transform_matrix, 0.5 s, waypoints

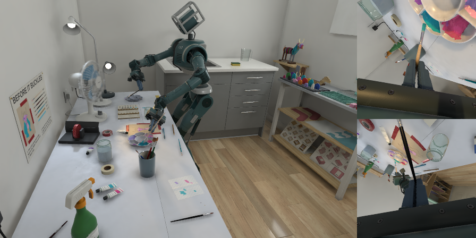R 449 275 205, -14 76 -63, -63 -56 -53, 3. L 433 706 101, 37 84 -40, -81 8 -58, 7. Base. Camera 572 1831 685, -23 -88 -42, -97 23 3
right matrix: 0.760 -0.634 -0.142 0.449 -0.325 -0.561 0.762 0.275 -0.563 -0.533 -0.632 0.205; gripper: 0.003
left matrix: 0.453 -0.809 0.374 0.433 -0.541 0.085 0.837 0.706 -0.709 -0.582 -0.399 0.101; gripper: 0.007
base: 0.000 0.000 0.000

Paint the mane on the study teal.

right matrix: 0.760 -0.634 -0.142 0.450 -0.325 -0.561 0.762 0.275 -0.563 -0.533 -0.632 0.205; gripper: 0.000
left matrix: 0.453 -0.809 0.375 0.435 -0.541 0.084 0.836 0.706 -0.708 -0.582 -0.400 0.084; gripper: 0.000
